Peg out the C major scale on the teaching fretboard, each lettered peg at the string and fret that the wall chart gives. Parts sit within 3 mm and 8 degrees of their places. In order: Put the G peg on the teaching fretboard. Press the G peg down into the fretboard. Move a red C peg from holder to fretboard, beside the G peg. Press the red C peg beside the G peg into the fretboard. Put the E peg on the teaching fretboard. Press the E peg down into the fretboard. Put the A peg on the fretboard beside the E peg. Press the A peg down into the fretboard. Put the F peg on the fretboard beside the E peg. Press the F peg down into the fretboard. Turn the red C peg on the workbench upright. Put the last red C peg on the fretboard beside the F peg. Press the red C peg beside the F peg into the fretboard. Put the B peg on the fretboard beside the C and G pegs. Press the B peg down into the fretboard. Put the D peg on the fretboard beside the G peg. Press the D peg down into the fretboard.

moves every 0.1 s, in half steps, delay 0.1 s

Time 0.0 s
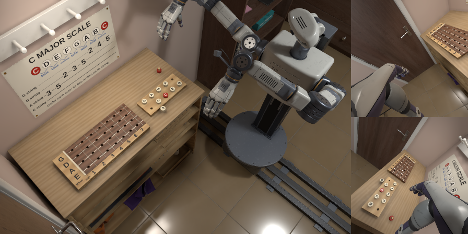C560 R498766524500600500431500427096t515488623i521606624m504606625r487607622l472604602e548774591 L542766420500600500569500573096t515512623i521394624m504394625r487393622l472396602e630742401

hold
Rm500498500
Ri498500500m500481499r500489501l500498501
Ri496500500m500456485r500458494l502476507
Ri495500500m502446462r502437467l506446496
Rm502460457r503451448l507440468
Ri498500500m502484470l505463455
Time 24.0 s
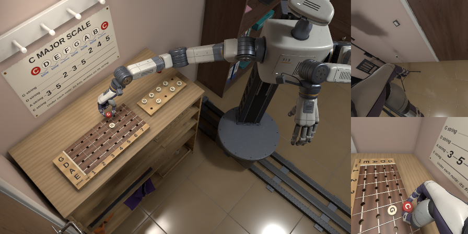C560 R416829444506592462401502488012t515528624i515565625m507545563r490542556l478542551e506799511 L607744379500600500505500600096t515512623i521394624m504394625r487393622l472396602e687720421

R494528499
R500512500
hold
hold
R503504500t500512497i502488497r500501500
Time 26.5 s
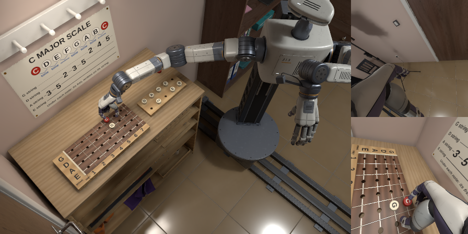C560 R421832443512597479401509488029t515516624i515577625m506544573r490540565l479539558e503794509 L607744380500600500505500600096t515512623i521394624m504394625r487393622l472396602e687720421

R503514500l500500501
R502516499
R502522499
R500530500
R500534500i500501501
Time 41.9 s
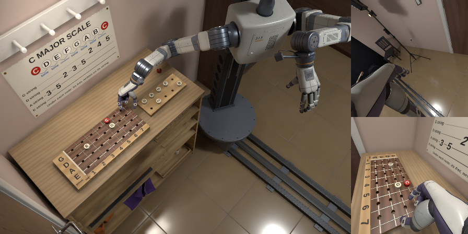C560 R444829457508587451401503489029t515517624i515577626m507544574r490540566l478539559e499823551 L617744413500600500470500596096t515512623i521394624m504394625r487393622l472396602e677720480

R586510593494500502500e614512588
R579512584494500500500
R572518576494500500500e619492572
R555528556e596476564
R534538535498500501500e566468550
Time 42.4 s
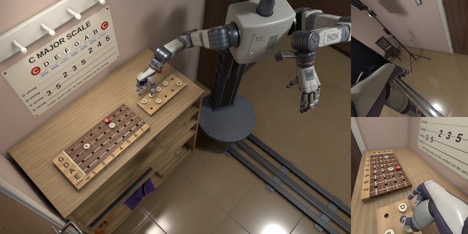C560 R464831480505585447400500490029t515517624i515577626m507544574r490540566l478539559e529825573 L617744413500600500470500596096t515512623i521394624m504394625r487393622l472396602e677720480

R516532516497500499500e536478528
Re512490513
R500504500
R500500500500500500500
Rt500502500i500497500
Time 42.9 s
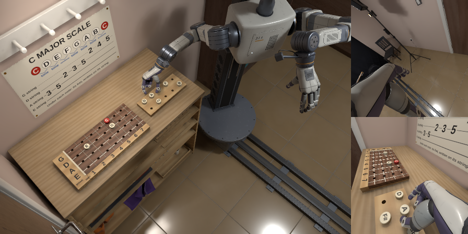C560 R469837485505584446400500490029t515517624i515577626m507544574r490540566l478539559e538820580 L617744412500600500470500596096t515512623i521394624m504394625r487393622l472396602e677720480

R501506497t500505500i500494500
R500514494i500494500e494496502
R500520492t500504500i500494500e491492505
R500520494t500504500i500494500e493490504
R501516496i500494500e495490504
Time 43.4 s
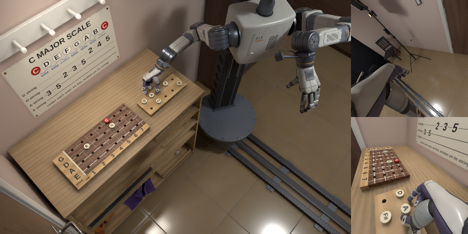C560 R469839484505584446400500490021t515521624i515571626m507544574r490540566l478539559e537820580 L617744412500600500470500595096t515512623i521394624m504394625r487393622l472396602e677720480

R501508497t500504500i500494500e492486507
R500504500t500504500i500494500e490484509
R500502500t500501500e488482510
Rt500504499i500495498e490482509
Rt500508498i501491497m500500497r500501498l501501498e488480508
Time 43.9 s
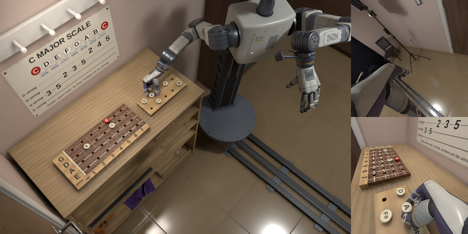C560 R469842484505584446400499490015t515524625i515564626m507544574r490540566l478539559e535816582 L617744413500600500470500596096t515512623i521394624m504394625r487393622l472396602e677720480

R500484500t501512497i502488496r500500497e479468513
R500462500m500500497r500500497l501501497e476472510
R488440489t501512497m500500497r500500497e467502487
R471430475i502488497m500500497r500500497l500500498e453540456
R445444452m500500497r500500497l500500498e429570415
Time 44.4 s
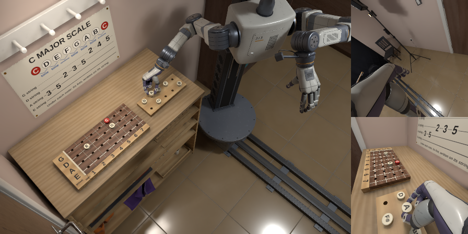C560 R469835483505584446400500490013t515526624i515563625m507544570r490540562l479540556e530812584 L617744413500600500470500596096t515512623i521394624m504394625r487393622l472396602e677720480

R418470433e411566396
R403488419m500500497r500500497l500501498e399534398
R400496416
R401498418m500500497r500501498l500501498
R398500417
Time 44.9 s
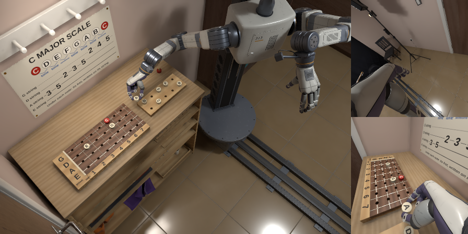C560 R449827466506584446401500490013t515526624i515563626m507544566r490540558l479541553e508823561 L617744412500600500470500596096t515512623i521394624m504394625r487393622l472396602e677720480

R398502417m500501497r499501499l500501498
R400502416e427468416
R398500417501502502500e431462413
R401502418r500501499e440460410
R401502418e447456404
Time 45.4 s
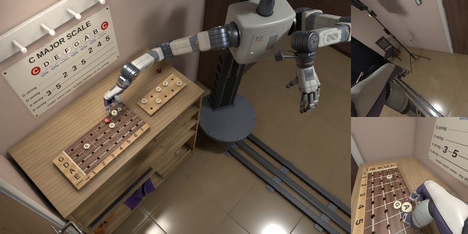C560 R422826444506584446401500490013t515526624i515563626m507545562r490541557l478542551e487816538 L617744412500600500470500596096t515512623i521394624m504394625r487393622l472396602e677720480

R400502416e452446400
R401504418
R403506419
R418514432
R432522444501502502500
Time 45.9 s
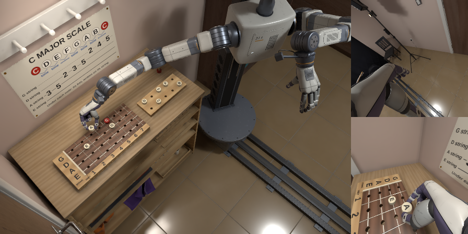C560 R397826423506584446401501490013t515526624i515563626m507545562r490542556l478542551e475801511 L617744413500600500470500596096t515512623i521394624m504394625r487393622l472396602e677720480

R449530464
R470534484
R487534498
R496522501
hold
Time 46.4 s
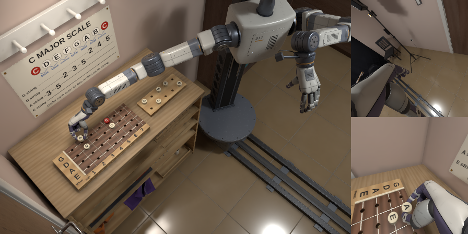C560 R386833414505584446400500490013t515526624i515563626m507545562r490542556l478542551e475791492 L617744412500600500470500596096t515512623i521394624m504394625r487393622l472396602e677720480

hold
hold
hold
R497508499500498500500
R497514499500496500500t501513497i502485495r500501500
R499512498500496500500t501514497
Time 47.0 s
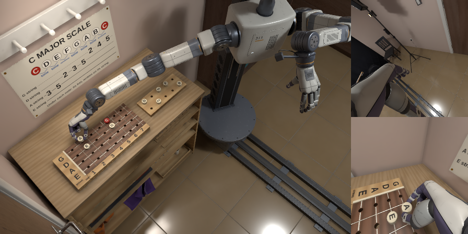C560 R386834414505584446400500490013t515526624i515563626m507545562r490542556l478542551e475791491 L617744413500600500470500596096t515512623i521394624m504394625r487393622l472396602e677720480

R500512500
R500514500
R500518500
R500516500
hold
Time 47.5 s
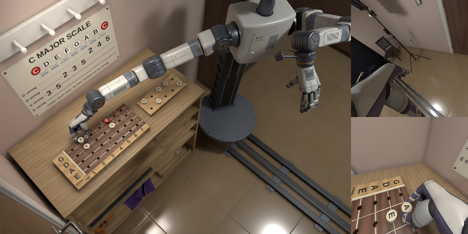C560 R386837414506584446401500488013t515525624i515562625m507545562r490543556l478542551e476791488 L617744413500600500470500596096t515512623i521394624m504394625r487393622l472396602e677720480

hold
Rt500511498i502489497
R500508500t500504499i501496499
R500506500t500499500i500501500
R500502500t500497500i499503500
R500478500t500495500i500505500
R503456501t500488500i500515500m500499505r500499502l500498504
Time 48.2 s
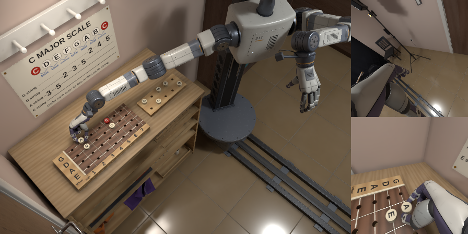C560 R386838414506584446401500488017t516523624i515564626m507545562r490543556l478542551e476791488 L617744413500600500470500596096t515512623i521394624m504394625r487393622l472396602e677720480

R515458502501500496500t500493500i500512500m499499506r500498506l500499503
R529478506501500489500t500498500m499500506r500498506l501498506
R533496506502500485500i500501500m500500506r500500502l500500503
R529506506502500485500t499501500m500499505r500500502l500500503e498506526
R520510502m500499504r500500502l500500502
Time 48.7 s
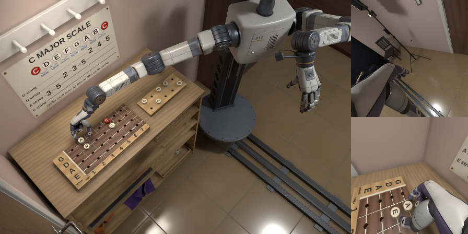C560 R391831415511584447401506489030t516516624i515578626m506544570r490541562l478540556e474792496 L617744413500600500470500596096t515512623i521394624m504394625r487393622l472396602e677720480

R509512501
R503514501r500500502
R501516502r500500502l501500501
R501526502
R501534502
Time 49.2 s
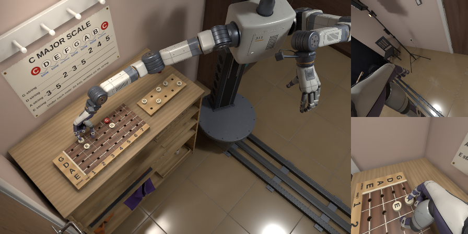C560 R393833415514583446401509489029t515516624i516577626m506543574r490541565l478540559e474793498 L617743413500600500470500596096t515512623i521394624m504394625r487393622l472396602e677720480

R498538501l500499501
R501538502i498500500
R501530502
Ri498501500
R501530502
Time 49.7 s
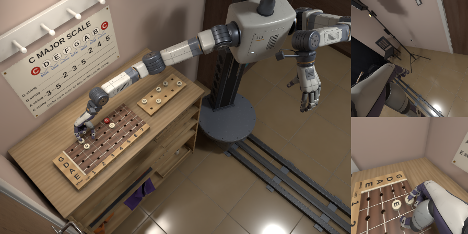C560 R393836415513583446401507488029t515516624i516577625m506543574r490541566l479539560e474795498 L618743413500600500470500596096t515512623i521394624m504394625r487393622l472396602e677720480

hold
R501526502
R501508502i497501500
R501486504
R506456506503498495500
R521428512i500499500
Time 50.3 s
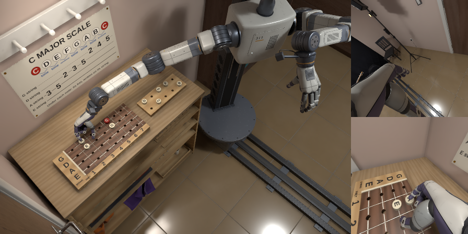C560 R393835415514584447401509489030t515516624i514578625m506543574r490541566l479539560e474795499 L617744412500600500470500595096t515512623i521394624m504394625r487393622l472396602e677720480

R549428529500496500500i501499500
R571442547
R584462555499498503500i501500500e517552593
R589478558499496503500i501500500e522550591
R576502549
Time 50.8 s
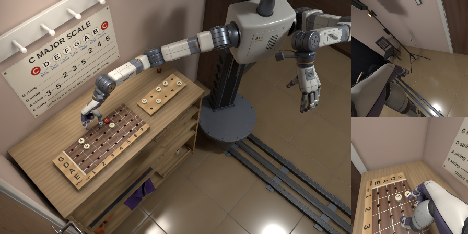C560 R407820424514584447401508487029t515516624i514578625m506543574r490541566l479539560e475801515 L617744413500600500470500596096t515512623i521394624m504394625r487393622l472396602e677720480

R560518538500496500500
R535520518
hold
hold
hold
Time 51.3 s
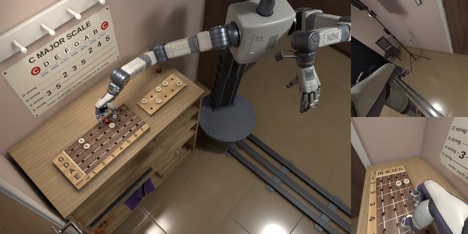C560 R420821432514584447401507485029t515516624i515577625m506543574r490541566l479539560e480809527 L617744413500600500470500596096t515512623i521394624m504394625r487393622l472396602e677720480

hold
B504502493
B511507481
B520512465
B528516452
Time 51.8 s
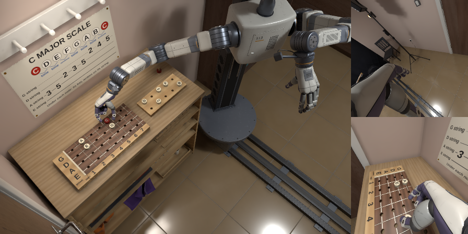C560 R418822435514584447401508487029t515516624i515577625m506543574r490541566l479539560e481809528 L615743411500600500473500596096t515512623i521394624m504394625r487393622l472396602e677720477

R503500497 B534521440
B538526432
B541531426
B540534425
B537534427
